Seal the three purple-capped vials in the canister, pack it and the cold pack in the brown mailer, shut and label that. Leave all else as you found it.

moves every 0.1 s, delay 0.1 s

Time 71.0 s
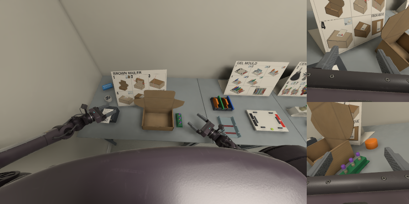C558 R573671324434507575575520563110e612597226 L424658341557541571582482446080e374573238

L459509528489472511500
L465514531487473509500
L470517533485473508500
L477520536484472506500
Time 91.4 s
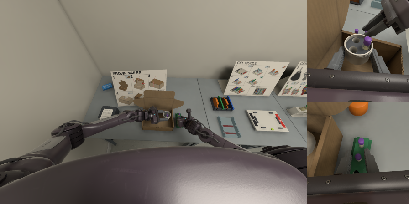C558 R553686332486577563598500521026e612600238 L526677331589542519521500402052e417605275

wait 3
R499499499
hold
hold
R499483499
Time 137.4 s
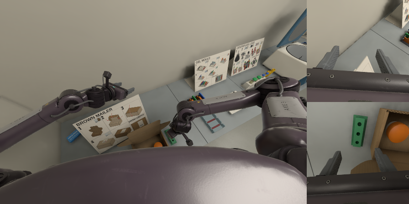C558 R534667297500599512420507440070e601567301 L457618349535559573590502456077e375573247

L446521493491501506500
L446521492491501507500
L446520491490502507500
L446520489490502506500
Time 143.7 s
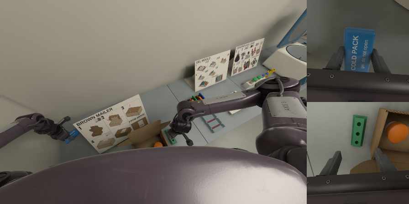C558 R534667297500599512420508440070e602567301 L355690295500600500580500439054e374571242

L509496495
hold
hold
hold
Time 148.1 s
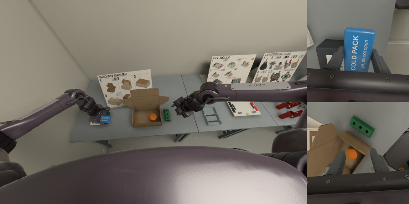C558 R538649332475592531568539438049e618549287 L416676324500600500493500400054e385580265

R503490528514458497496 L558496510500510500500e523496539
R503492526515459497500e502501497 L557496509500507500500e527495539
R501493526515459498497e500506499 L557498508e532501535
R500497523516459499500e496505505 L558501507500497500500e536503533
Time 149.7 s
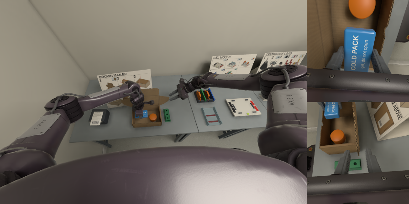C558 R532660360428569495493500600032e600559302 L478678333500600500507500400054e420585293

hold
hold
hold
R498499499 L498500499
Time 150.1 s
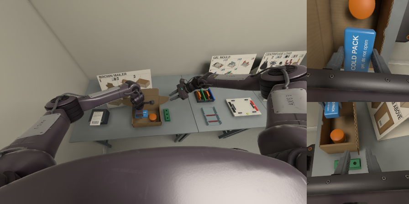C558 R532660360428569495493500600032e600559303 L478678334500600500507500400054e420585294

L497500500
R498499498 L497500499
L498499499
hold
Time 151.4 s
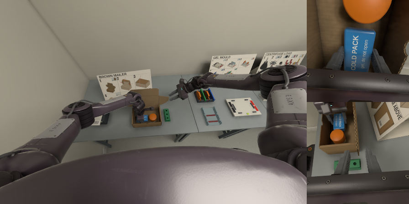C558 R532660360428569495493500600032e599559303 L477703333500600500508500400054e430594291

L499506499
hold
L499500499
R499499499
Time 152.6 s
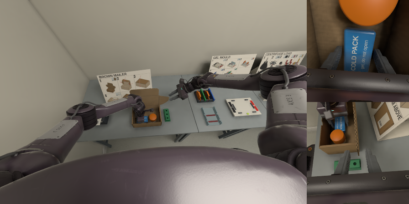C558 R532660360428569495493500600032e599559303 L477705333500600500509500400066e431594291

hold
L499483498
L499465499
L498451500
L495445497500500499496
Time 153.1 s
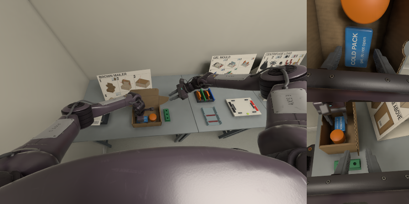C558 R532660360428569495493500600032e599559303 L477695333500600501508501400066e424589292

L479451494500500496500
L461462491500500493493
L450471489500500491500
L446475489500500489488
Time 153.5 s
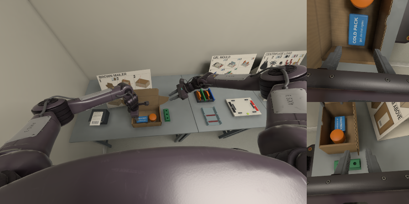C558 R532660360428569495493500600032e599559303 L466675331507600501508501400062e401581285

L446475495500500487500
L449474504501500485492
L454473517502500482500
L462474528502500479489
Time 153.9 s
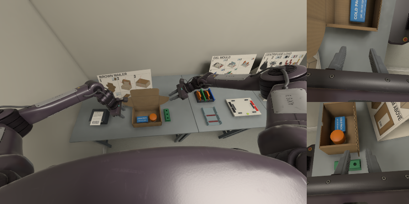C558 R532660360428569495493500600032e600559303 L443664331528596503508500400046e384572270

L480481539502500475500
L498490544502500472495
L512500535502500476500e526509531
L518506521502499482500e523509525
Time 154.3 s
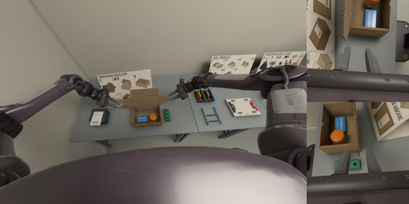C558 R532660360428569495493500600032e600559303 L437658349562578505509500400030e390574276

L513505508501499490500e516507515
L505501500
L501499497
hold
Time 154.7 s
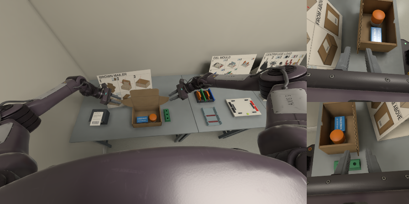C558 R532660360428569495493500600032e600559303 L441660352572569507509500400030e392576279

hold
hold
L501500499
L502500499
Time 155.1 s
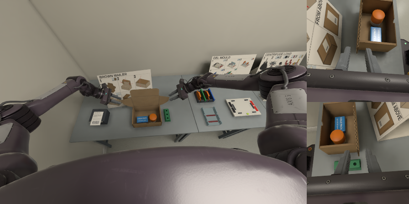C558 R532660360428569495493500600032e600559303 L441660352572570507509500400030e393576279

hold
hold
hold
R492506500500499500500 L509507499
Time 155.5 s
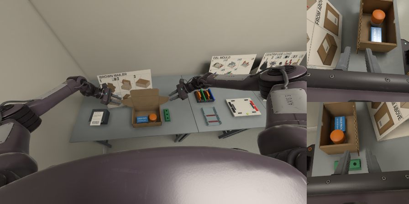C558 R532660360428569495493500600032e600559303 L441660353571570507509500400030e393576279

R484514500500498500500 L517514500e511505510
R481516499 L518516500500501500500e512503511
R484514498 L515513501e512502510
R491507498 L510507499e509502507
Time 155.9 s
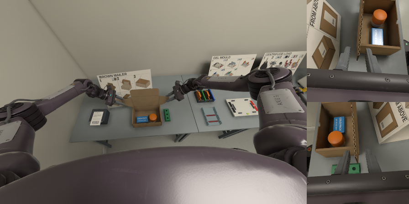C558 R525666360428569494491500600032e594564305 L448667353572570506508500400030e397577282

R498501498 Le505501504
hold
R501499498500500500494 L500499498500500500494
hold
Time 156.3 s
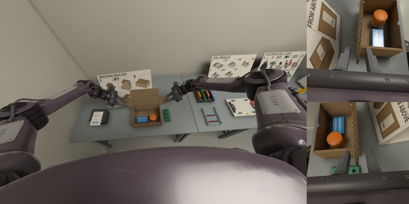C558 R524667360428569494492500600032e593565306 L449667353572570506508500400030e397577282

hold
hold
L501499498500500500494
R500499498501500500494
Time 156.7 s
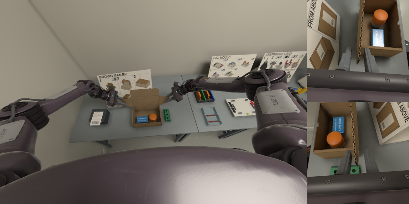C558 R524667360428569494492500600026e593565306 L449668353572570506508500400020e397578282

L500499498500500500494
R500499499500500500494
L500499498501500500495
R500499499500500500496
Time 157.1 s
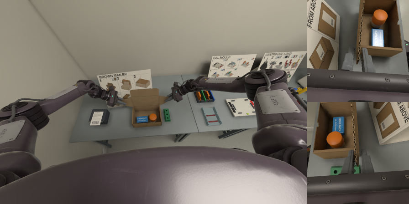C558 R524667360428569494492500600014e593565306 L449668353572570506508500400009e397578282

L500499498500500500497
R500499499500500500497
R501499499 L501499499500500500497
R501499499500500500497
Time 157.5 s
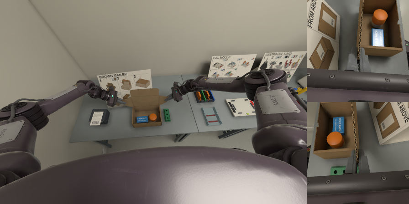C558 R524667360428569494491500600003e593565306 L449668353572570506508500400002e397578282

hold
L501499498500500500504
R500499499500500500504
hold
hold
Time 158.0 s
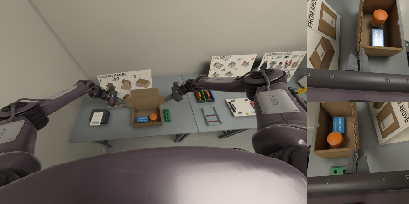C558 R524667360428569494491500600002e593565306 L449668353572570506508500400002e397578282

hold
hold
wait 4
R501499498 L501498497
R502499498
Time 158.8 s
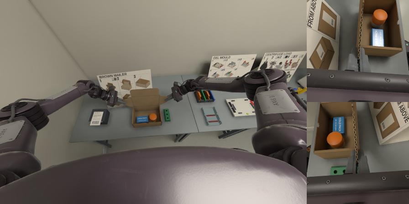C558 R524667360428569494491500600002e593565306 L449668353572570506508500400002e396577282

hold
hold
R500500494500510499500 L501499494500490500500
R500500490500521499500 L502499490500479500500
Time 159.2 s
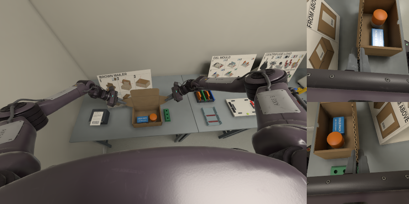C558 R524667359428569498497500600002e596564303 L449668352571570510514500401002e393578277

R499499486500526500500 L504499486501474500500
R498499485500527500500 L505499487501473499500
R496499487500527501500 L506499489501472499500
R495500489500527501500 L507499490501472499500
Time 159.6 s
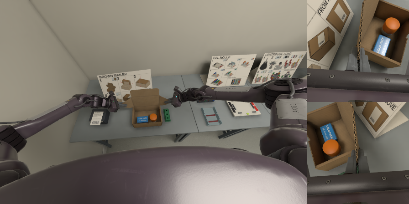C558 R524667354434570527537499593002e609566295 L451667348561570538553501415002e383582259

R493500490501527501500 L508499491501472499500
R493501489502527501500 L509500491502473499500
R492501488503527502500 L510501491504473499500
R491502488504527502500 L511501491505474499500
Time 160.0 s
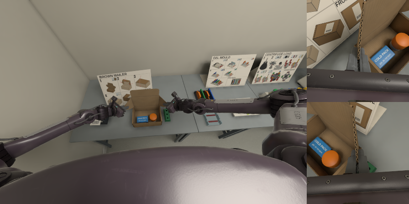C558 R521667350451568555573498569002e611572289 L454668344539568562584503445002e382586249

R490503489505526503500 L512502491506474498500
R489504490506525503500 L512503492507474498500
R489505490508525504500 L512504492509475497500
R490506490510524505500 L512506492511477496500
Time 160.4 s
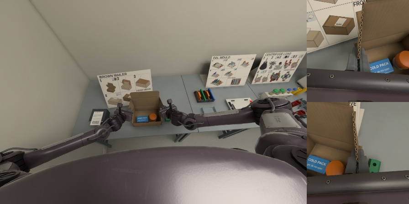C558 R516669346475560576594497533002e602586291 L459669340511560579599504484002e390598246

R491509490513520506500 L511508491514480496500e540537501
R492510490516516506500e447543494 L509509491516483497500
R495512490519510505500e453546476 L506511491520489499500
R498514489523504504500e463546459 L503514490523496501500
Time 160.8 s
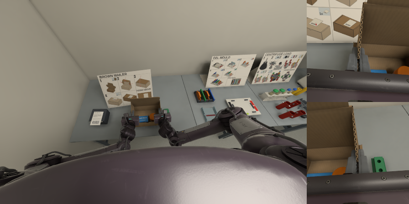C558 R514673341492539592600501508002e580605287 L463674337491539592599499510002e409614245

R500514490524500502500e470543447 L501515490524500502500
R501513492523499501500e471536443 L501513492522501503500e542519491
R502510493516499500510e475523457 L501510494515501503500e536514490
R501506495507499499509e486509480 L501505496506500501500
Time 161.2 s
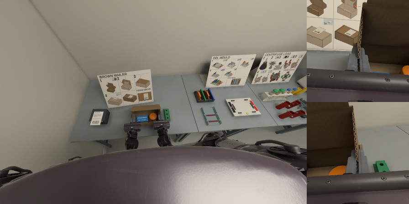C558 R514679338491509599600501509002e569620266 L463679334492508599600500508002e424621242

R500501499
R500500500
hold
hold
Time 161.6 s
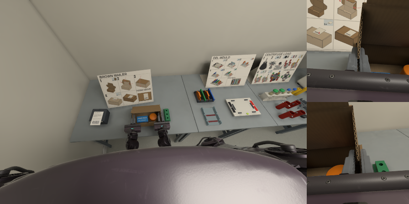C558 R514680338491507599600500509011e568620264 L463680333491508599600500509002e425621241

hold
hold
hold
hold
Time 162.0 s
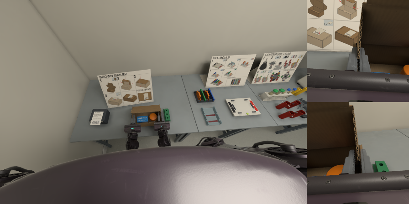C558 R514680338491507599600500509011e568620265 L463680333491508599600500509002e425621241

hold
R500500500 L500499500
hold
L500499500
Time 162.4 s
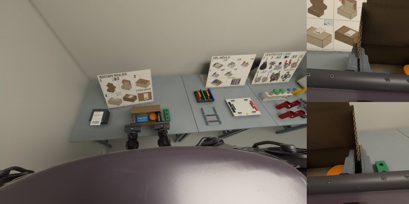C558 R514680338491507599600500509011e567620265 L463680334491508599600500509002e425621242

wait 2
R501498484e506504484
R505497470500499500509e517504473
R517493468497491500500e547493482
R527488475494482501522e575476494
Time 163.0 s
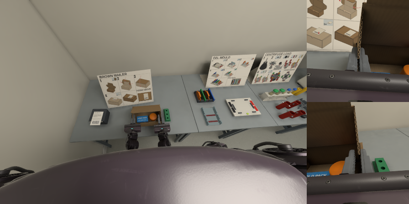C558 R516679330488509599599500512011e578620257 L463680334491508599600500509002e426621241

R532483487492476502500e583459508
R531480496491473502526
R523473506491471500500
R514465514490469499514
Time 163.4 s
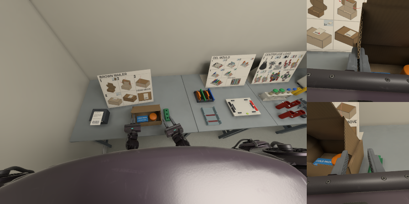C558 R528671326454520586588506546048e610598264 L462680334491508599600500509002e425621242

R502460520490468499500
R491458525491467498515
R481460528492467497500
R472465530492468497516
